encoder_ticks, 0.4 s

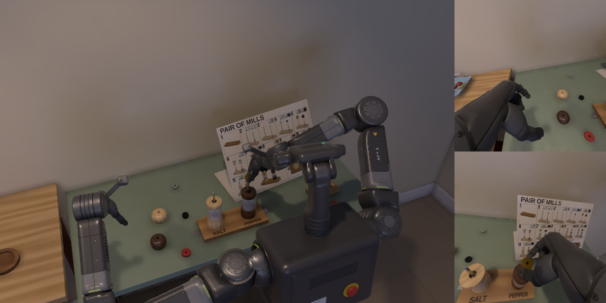R joints 137 21 -100 123 -100 79 -45, 421 21 211, 15 36 -92, 92 -39 0, 12, tips 16 26 124, 15 61 126, 7 45 63, -10 43 56, -22 41 51. L joints 107 101 -63 108 101 -82 34, 373 475 254, 11 -38 -92, -96 -29 1, 48, tips 15 -4 124, 15 -89 125, 7 -44 74, -10 -40 66, -22 -39 60. Torso joints 202. Base. Camera -531 452 1164, 73 -27 -63, -36 -93 -2
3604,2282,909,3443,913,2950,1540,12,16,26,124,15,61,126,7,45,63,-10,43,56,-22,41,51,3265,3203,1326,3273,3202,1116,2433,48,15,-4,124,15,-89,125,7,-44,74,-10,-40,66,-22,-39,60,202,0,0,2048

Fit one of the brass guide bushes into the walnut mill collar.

3592,2278,900,3455,894,2947,1557,0,18,42,120,18,45,121,7,45,63,-10,43,56,-21,41,51,3265,3203,1326,3273,3202,1116,2433,47,15,-4,124,15,-89,125,7,-44,74,-10,-40,66,-21,-39,59,202,0,0,2048
